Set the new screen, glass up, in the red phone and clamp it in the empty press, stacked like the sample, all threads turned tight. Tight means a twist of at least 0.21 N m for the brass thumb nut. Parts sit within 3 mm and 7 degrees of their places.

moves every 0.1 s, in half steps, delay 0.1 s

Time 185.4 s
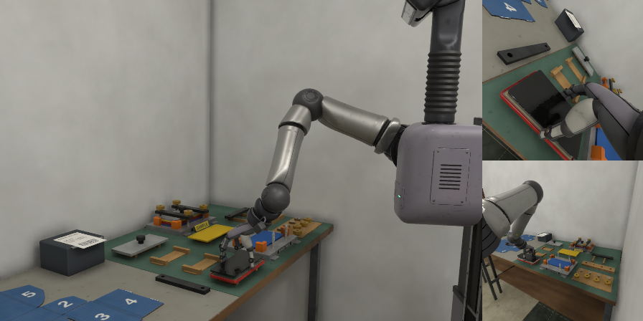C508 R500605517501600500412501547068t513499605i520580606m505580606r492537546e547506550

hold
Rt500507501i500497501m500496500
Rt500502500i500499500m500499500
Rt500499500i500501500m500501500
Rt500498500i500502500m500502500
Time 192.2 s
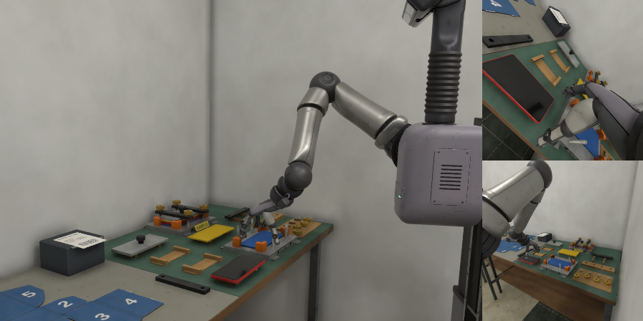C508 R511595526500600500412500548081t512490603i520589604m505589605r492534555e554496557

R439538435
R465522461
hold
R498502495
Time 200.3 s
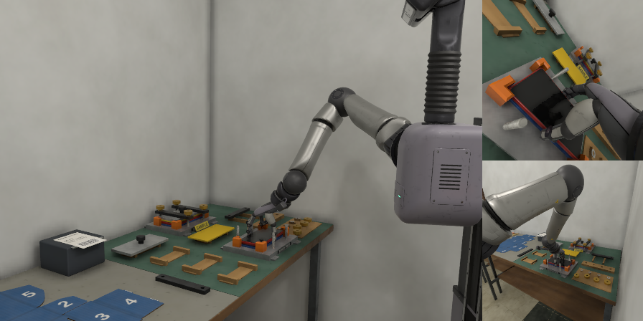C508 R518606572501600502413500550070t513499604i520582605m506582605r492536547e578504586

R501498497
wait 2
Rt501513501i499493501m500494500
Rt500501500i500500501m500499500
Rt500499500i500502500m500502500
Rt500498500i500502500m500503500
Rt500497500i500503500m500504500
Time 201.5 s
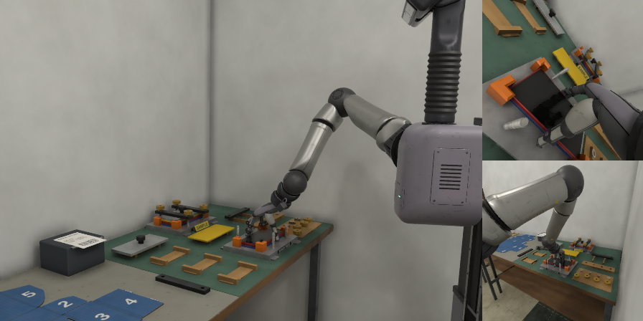C508 R518606572501600502413500550081t512490603i520588605m506589605r492535550e578504586

Rr500499504
Rr500500503
hold
hold
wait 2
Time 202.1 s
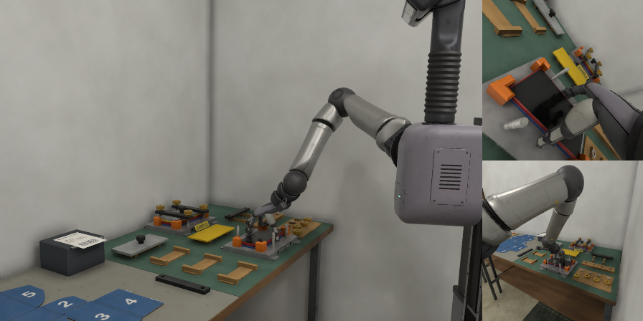C508 R518606572501600502413500550081t513490603i520588605m505590605r492534555e578504586

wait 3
R499492498e505500502
R499482498e509492500
R501464497e518476496
R501442497e526456489
R501424497e531442482
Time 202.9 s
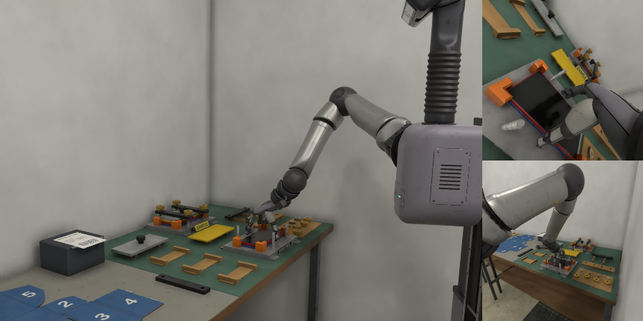C508 R518604572501600502413500550081t513490603i520588605m505590605r492534555e579502586

R501414497e535434476
R501422497e533438475
R501438497e527452477
R501460497
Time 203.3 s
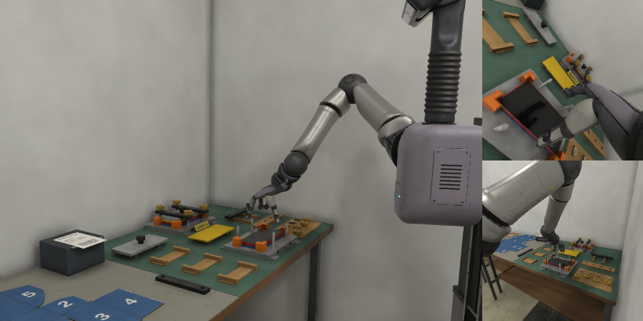C508 R518590572501600502413500550081t513490603i520588605m505590605r492534555e585492583

hold
hold
hold
hold
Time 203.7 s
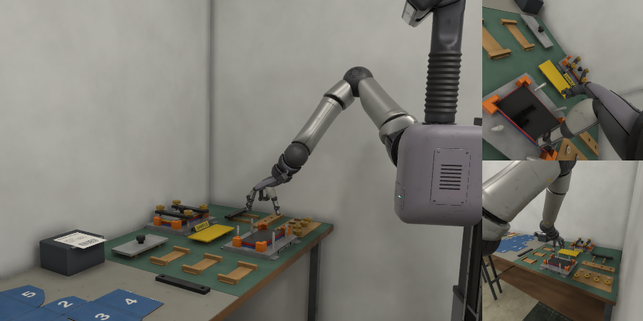C508 R518586572501600502413500550081t513490603i520588605m505590605r492534555e587488580

hold
B502500503
B509502516
B519505533
B528507548
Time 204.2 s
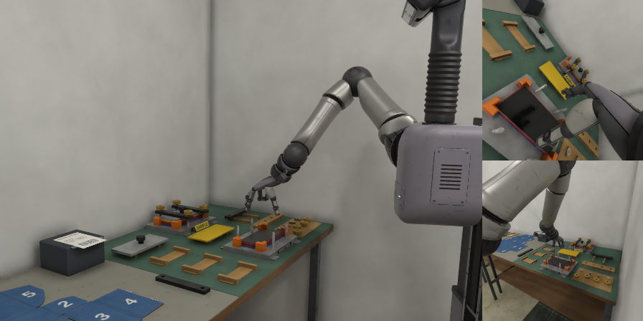C508 R516585570501600502412499548081t513490603i520588605m505590605r492534555e584488580

B532508555
B531507552
R502498499 B523505540
B512503521
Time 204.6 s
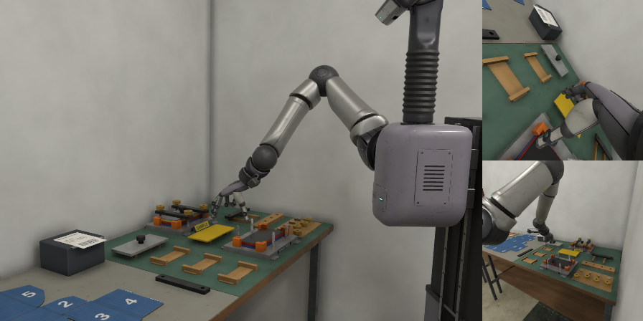C508 R490586551501600502406500535081t513490603i520588605m505590605r492534555e557488571

hold
hold
hold
hold
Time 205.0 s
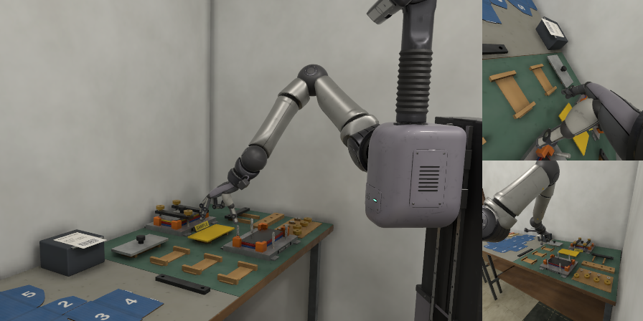C508 R486585546500600502405500531081t513490603i520588605m505590605r492534555e552488568

hold
hold
hold
hold
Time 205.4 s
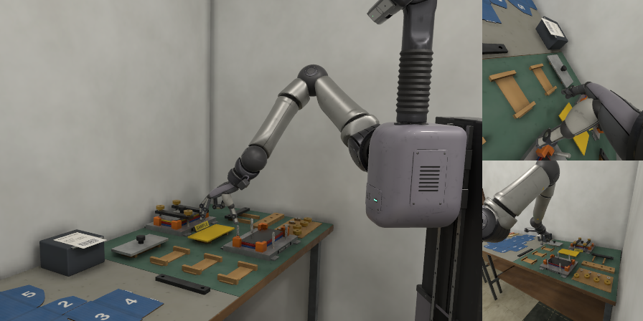C508 R486586546501600502405500531081t513490603i520588605m505590605r492534555e551488568

hold
Re495488485
Re486470458
Re479456433
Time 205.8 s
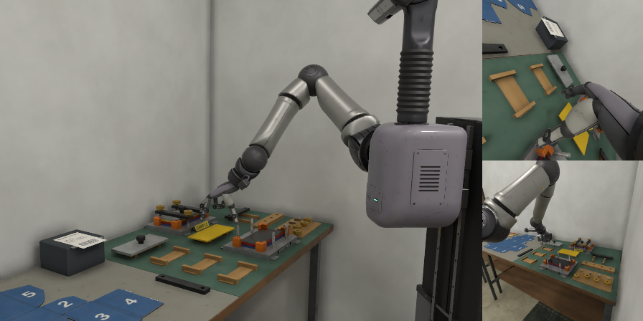C508 R486586546500600502405500531081t513490603i520588605m505590605r492534555e551488568

Re475454419
Re474460417
Re476468421
Re478474426
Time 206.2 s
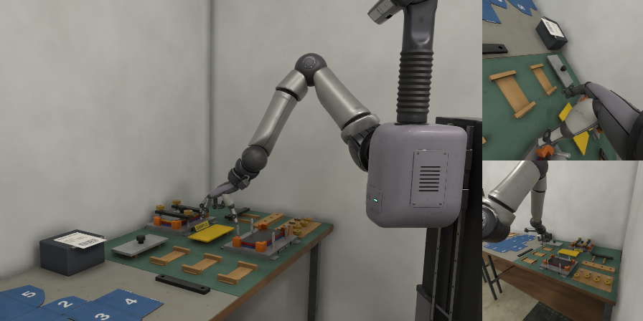C508 R486586546500600502405500531081t513490603i520588605m505590605r492534555e547481556

hold
hold
Re497498488
hold
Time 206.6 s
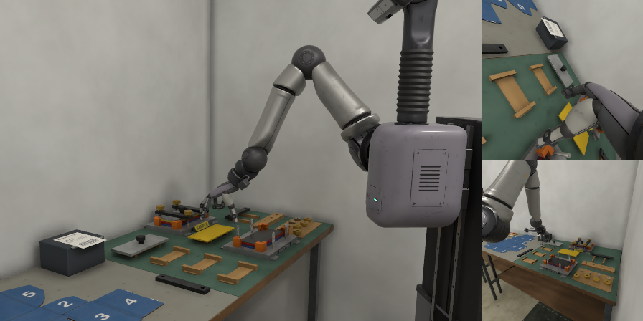C508 R486586546501600502405500531081t513490603i520588605m505590605r492534555e545477547

hold
hold
hold
hold
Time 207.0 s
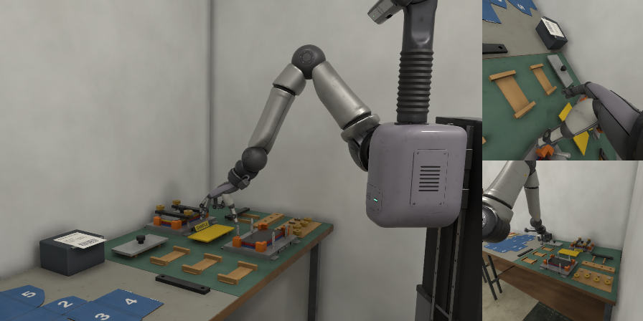C508 R486586546501600502405500531081t513490603i520588605m505590605r492534555e544477546

R498500516500502500500
R492504536500506500500
R487512574498510501500
R481520605498514501500
R476532629498518501500
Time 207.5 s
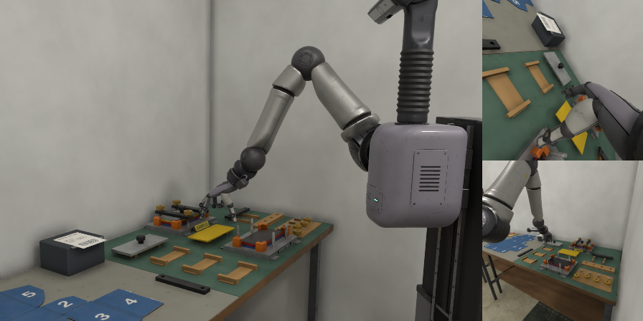C508 R484587554501600502406500535081t513490603i520588605m505590605r492534555e544480551

R472542639498520501500
R473552637500518500500
R477556626501518502500
R484550601501514502500
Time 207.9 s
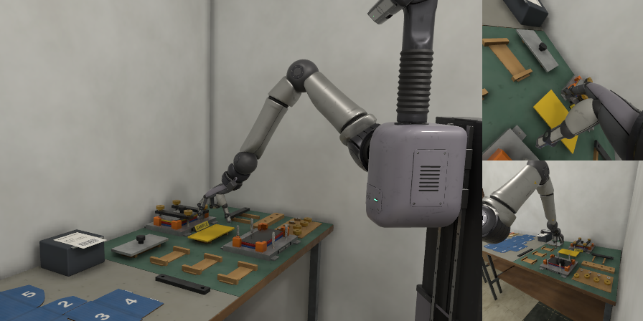C508 R480593574501600500410500543081t513490603i520588605m505590605r492534555e542487559

R490536570501510502500
R495518537
R498506514
hold
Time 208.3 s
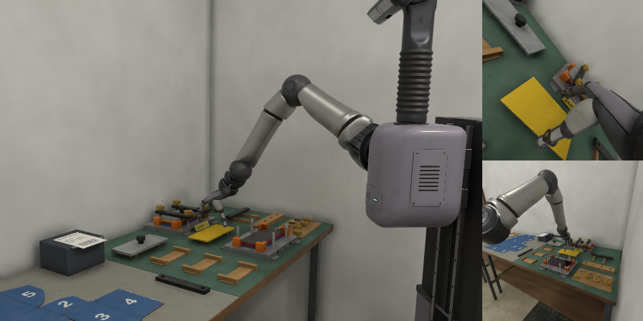C508 R478601589500600500413500549081t513490603i520588605m505590605r492534555e540496566

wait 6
R501498497
hold
hold
hold
R501498497
hold
hold
hold
hold
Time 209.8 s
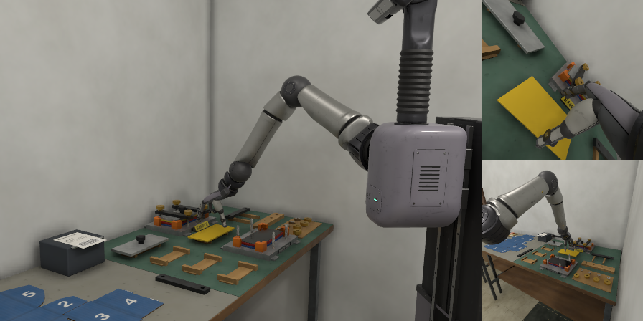C508 R478601589500600501413500549081t513490603i520588605m505590605r492534555e540496566

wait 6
R502506499
R502516499
R502530499498502501500
R502536499
R502534499
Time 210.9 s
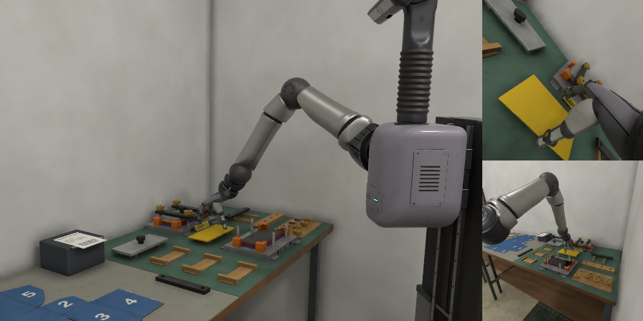C508 R478603589500600500413500550081t513490603i520588605m505590605r492534555e540498567

R501524497500500500500
R501512497
hold
hold
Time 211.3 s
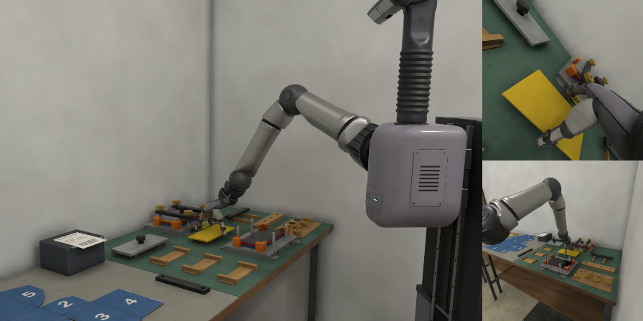C508 R478608589500600500413500550081t513490603i520588605m505590605r492534555e539502569

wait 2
Rt500510502i500495501m500495500
Ri500495501
Rt500508501i500496500
Rt500500501i500504499m500495500
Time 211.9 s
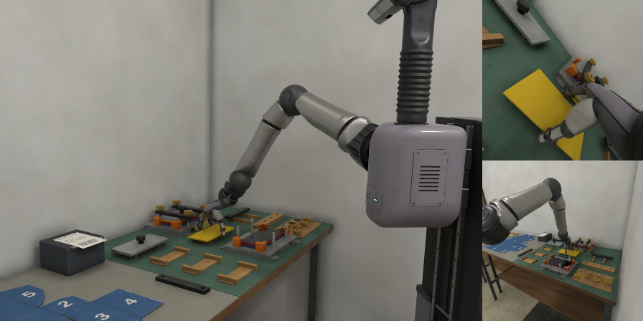C508 R478608589500600500413500550077t513495604i520583606m505586605r492534555e539502569

hold
Rm500495500
Rm501500500
Rt500508501i500498501m500498500
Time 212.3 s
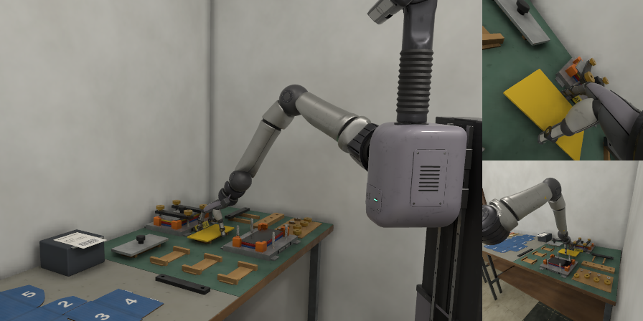C508 R478608589500600500413500550078t513494605i520587605m505582605r492534555e539502569

Rt500515502i499494502m500495500r500500498
Rt500517502i499493502m500492500
Rm500490500r500500497
hold
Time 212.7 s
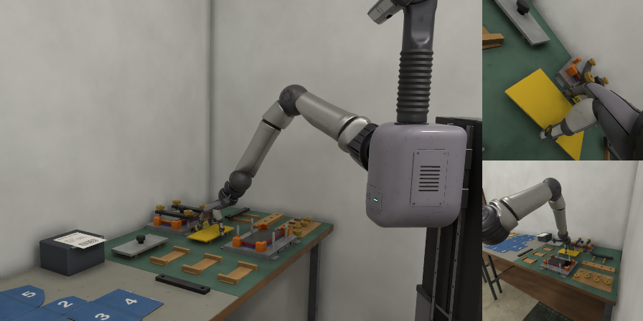C508 R478608589500600500413500550072t513498605i520584606m505582605r492534553e539502569

Ri500495501r500500498
Rr500500498
Rr500500498
hold
Rr500500498
R499492498
R499482498
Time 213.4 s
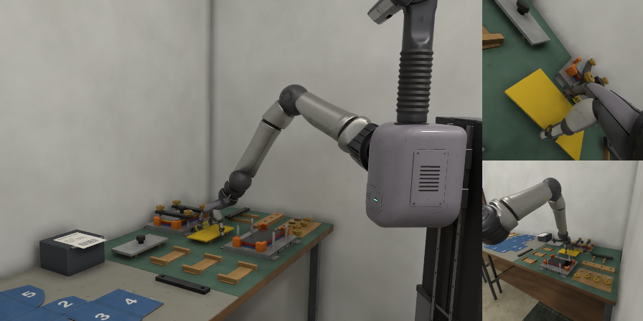C508 R478608589500600500413500550072t513498605i520583606m505582605r492534550e539502569

R499460498r500501499
R502434499
R507418495500490500500
R513414494500476500500
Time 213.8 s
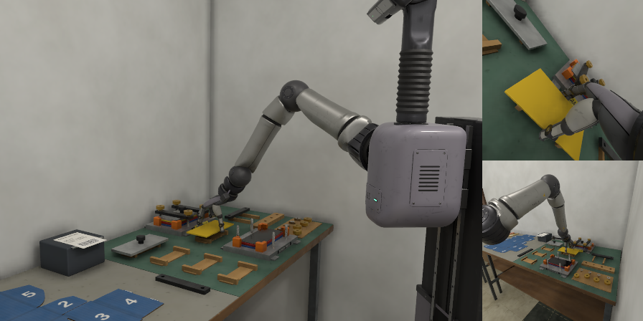C508 R478601589500600500413500550072t513498605i520583606m505582605r492535548e541495566

R526434489500450500500t499514501r500501499
R537458486500422500500
R547482482500398500500
R551494477500386500500e598548583
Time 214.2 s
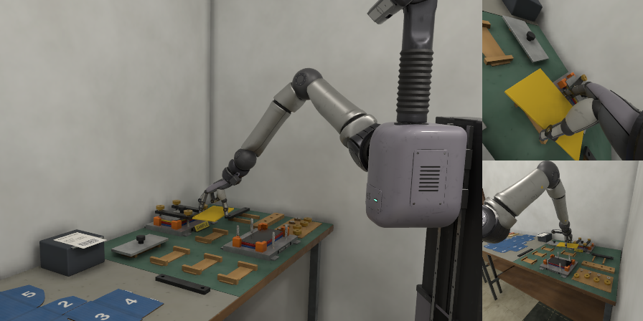C508 R481591588500600500404500527072t512498605i520583606m505582605r492536547e550491570

R554500474500380500500e572552564
R554500474500378500500e534540537
R554500474500376500500e507532521
R554500474500376500500e493532514
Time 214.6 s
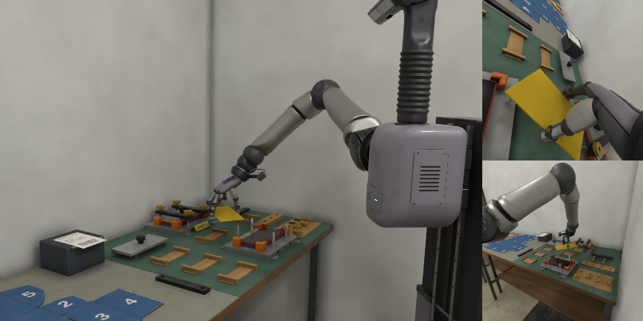C508 R491591584500600500412500452072t512498605i520583606m505582605r492536547e564500583

R554500474498376501500e486536513
R555500476498376501500
R556500478500378500500
R555500476500378500500
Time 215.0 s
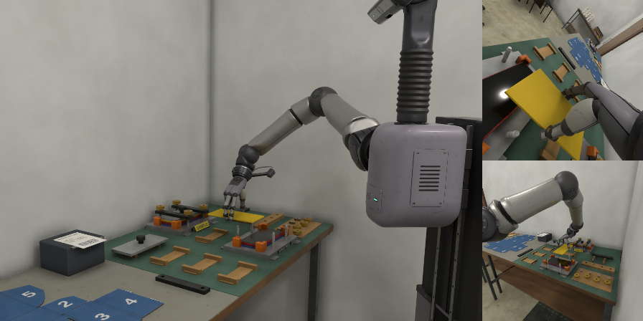C508 R499591580500600500459500409072t512498605i520583606m505582605r492536547e563504584

R555500476499378498500
R555498476499378498500
R555500476499378498500
R555502476499382498500
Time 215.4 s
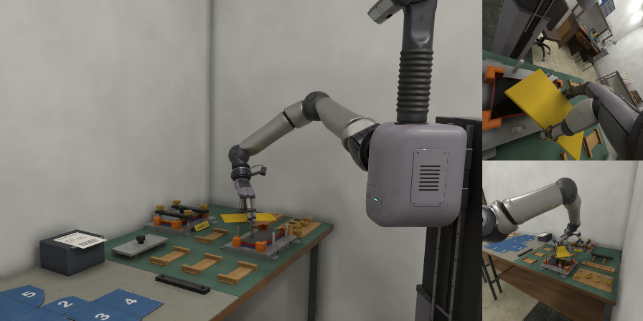C508 R508592576500600500529500404072t512498605i520583606m505582605r492536547e557507583

R548512479500398500500
R536524482500418500500t501513501i501496501m499490500
R523530488500448500500
R512532492500472500500
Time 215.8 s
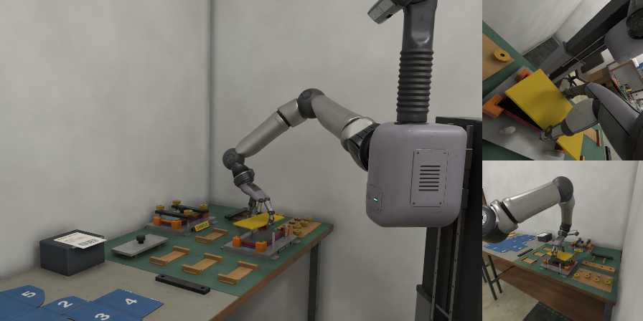C508 R516594573500600500580500440072t512498605i520583606m505582605r492536547e553505580

R505522498500490500500
R504512498
hold
hold
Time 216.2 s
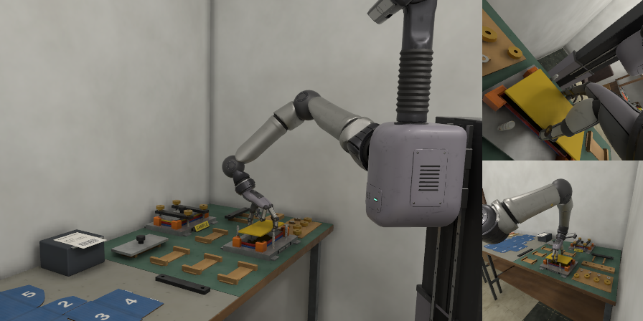C508 R517598572500600500587500450072t513498605i521583606m504582605r492536547e550506580

hold
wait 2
R499504498502500499500
R499510498
R499518498504498498500
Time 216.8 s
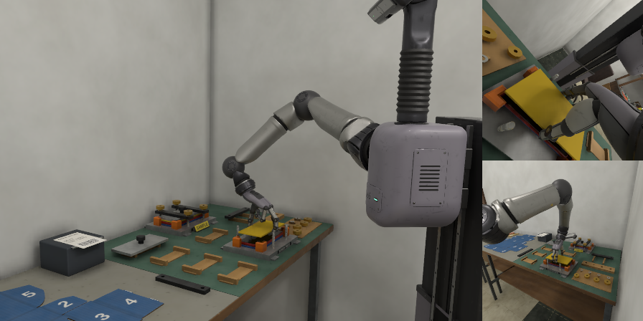C508 R518599572501600500587499450072t513498605i521583606m504582605r492536547e550507580

R501524497
R501524497
R501520497
hold
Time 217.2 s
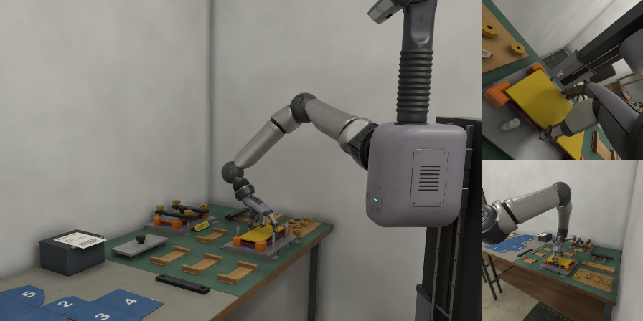C508 R517603572501600501587500451072t513498605i520583606m504582605r492536547e548508579

R502504499t499513501i499496501m501490500
hold
hold
hold
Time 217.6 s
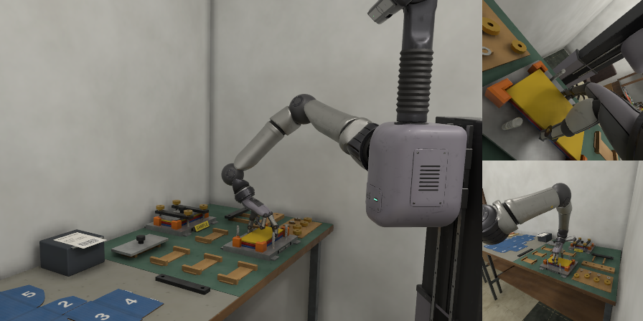C508 R517604572501600501587500451072t512498605i520583606m505582605r492536547e547509579

Rt500510501i500497501m500493500
Rt500503500i500499500m500498500
Rt500499500i500501500m500501500
Rt500498500i500502499m500502500
Rt500498500m500504500
Rt500497499m500505500
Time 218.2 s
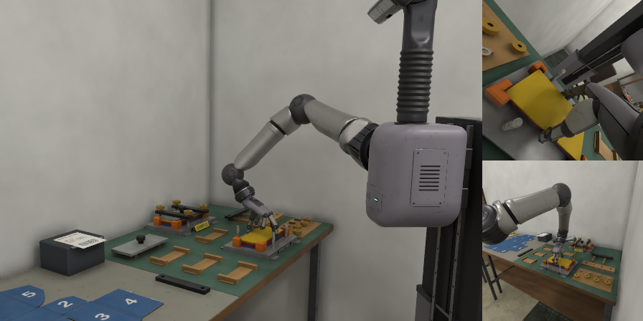C508 R518604572501600501587500451076t512495605i520584606m505583605r492536547e547509579

hold
Rt500499500i500503499m500502500
Ri500504499
hold
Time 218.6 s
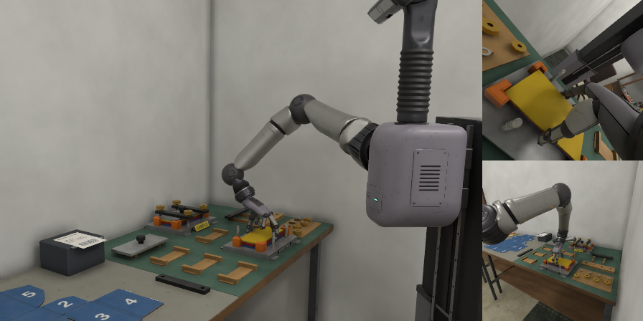C508 R518604572501600501587500451081t512492604i520583606m505588605r492536547e547509579

hold
Rt500498499i500502499m500502500r500499504
Ri500502499r500498505
Rt501497499r500498506
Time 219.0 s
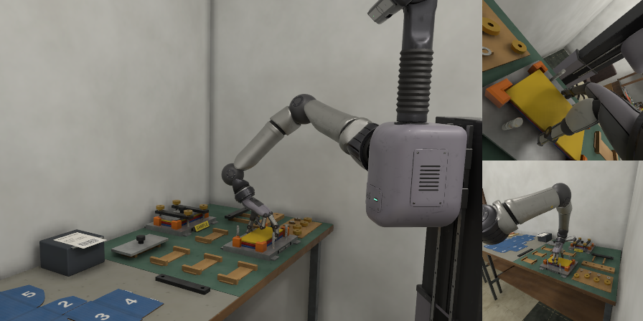C508 R517604572501600501587500451081t512492604i520586605m506589605r492535549e547509579

Ri500504499r500499505
hold
hold
hold
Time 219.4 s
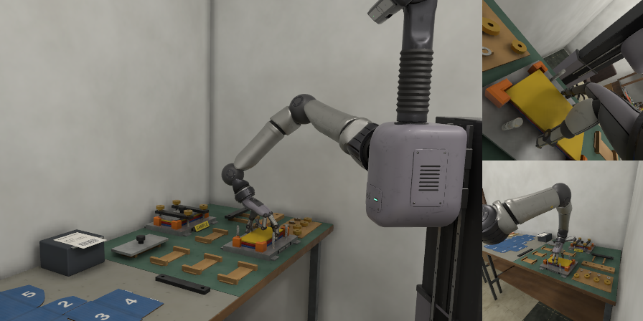C508 R518604572501600501587500451081t513490603i520587605m506590605r492533555e547509579

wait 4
R501496497
R499486498500502500500
R497474497500506500500
R482454495500518500500
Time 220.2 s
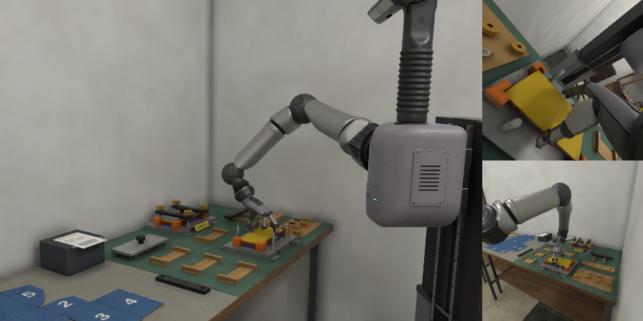C508 R517603572501600501587500450081t513489603i520588605m506590605r492534555e548509579

R465440491500536500500
R437442486501562502500
R416454483501584502500
R400474481501602502500
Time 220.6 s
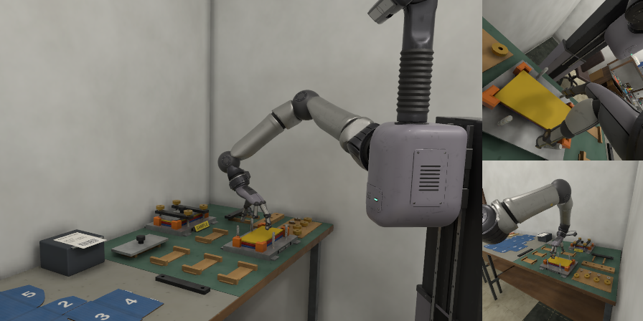C508 R510594571501600501572500431081t513489603i520588605m506590605r492534555e549506579

R391488481501612502500
R386496480501616502500
R385498479501618502500
R385502479501618502500
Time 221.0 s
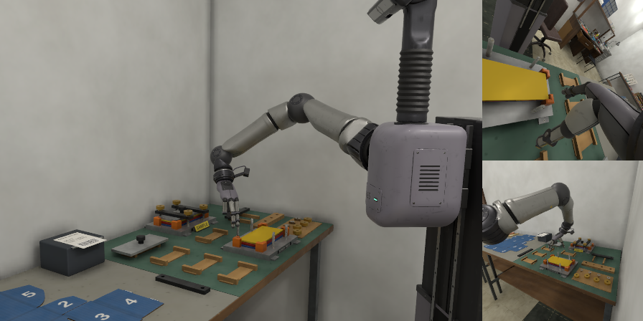C508 R489592567502600501507501400081t513489603i520588605m506590605r492534555e545509577

R385504477502618504500
R385508477500618504500
R385510479500618504500
R385510479501618502500
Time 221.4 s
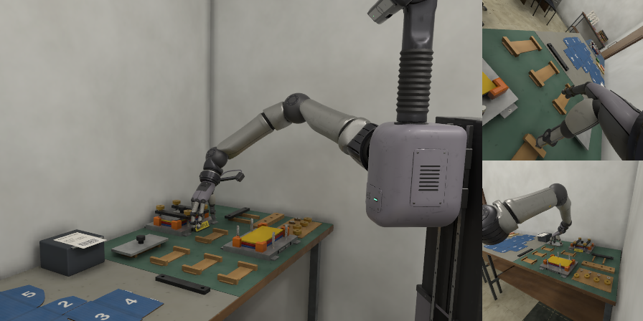C508 R472593564501600501449501414081t513489603i520588605m506590605r492534555e542508575

R385510479501618502500
R385510479502618504500
R386512480503618503500
R387514482503618501500
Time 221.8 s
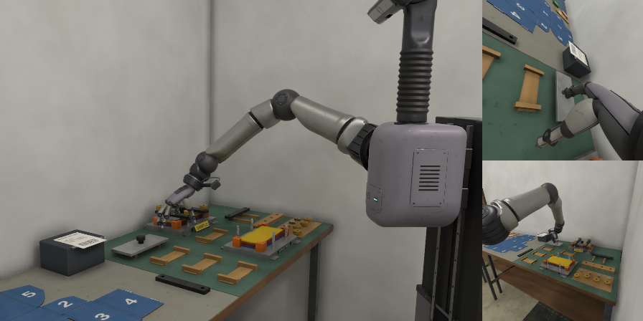C508 R450595561502600500403502475081t513489603i520588605m506590605r492534555e529505560

R389512481503616503500
R397514480502604505500
R410514474503586507500
R438516473502556505500
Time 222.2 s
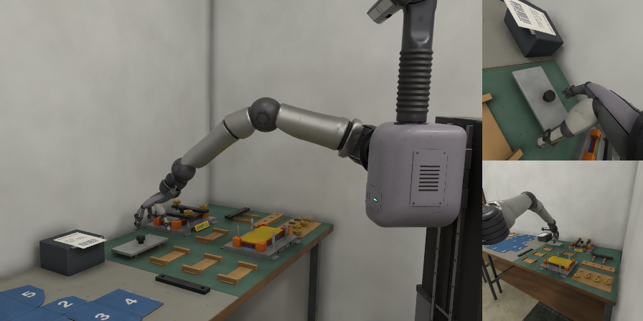C508 R434598560502600500405502531081t513489603i520588605m506590605r492534555e517512535

R464518479502532504500
R486512489
hold
R501500497
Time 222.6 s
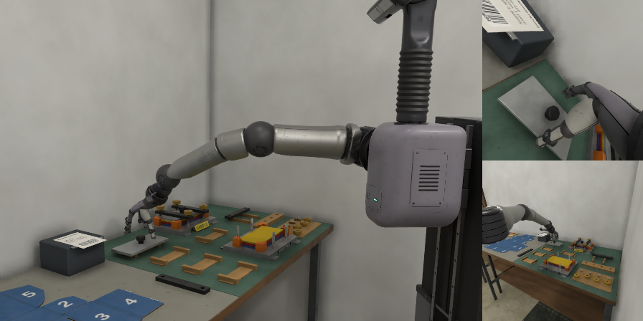C508 R428601557500600500413500549081t513489603i520588605m506590605r492534555e513527523

hold
hold
hold
hold
hold
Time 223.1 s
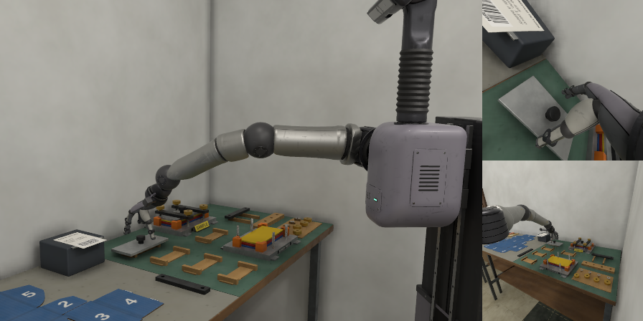C508 R428601557500600500413500549081t513489603i520588605m506590605r492534555e513527523

hold
R504496500
hold
hold
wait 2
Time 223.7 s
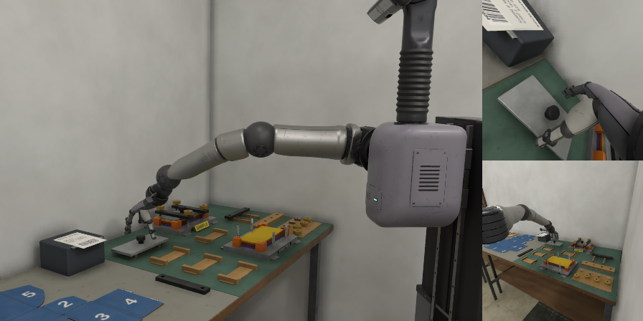C508 R428601557500600500413500549081t513489603i520588605m506590605r492534555e513527523

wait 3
R503506497
R503516497
R505528496500502500500
R505534496
R503530497
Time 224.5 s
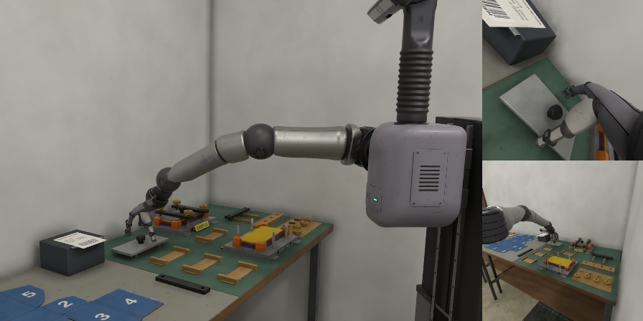C508 R428603557500600500413500550081t513489603i520588605m506590605r492534555e513529523

R503522497
hold
hold
hold
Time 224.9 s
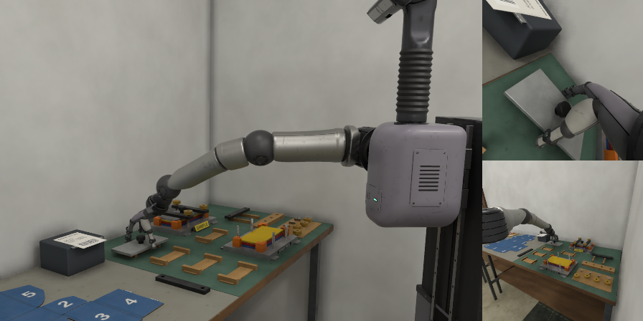C508 R428608557500600500414500550081t513489603i520588605m506590605r492534555e513532523

hold
Rt500510502i500495501m500495500
Ri500495501
Ri500496500
Rt499500500i500503499m500496500
